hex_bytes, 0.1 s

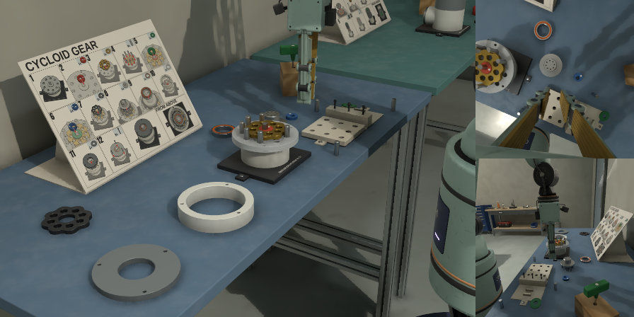R 160 547 1496, -1 100 -3, 31 3 95, 30. Base. Camera 653, -1 44 90, 100 2 0

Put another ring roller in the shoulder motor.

801944846800800800D4A800800800
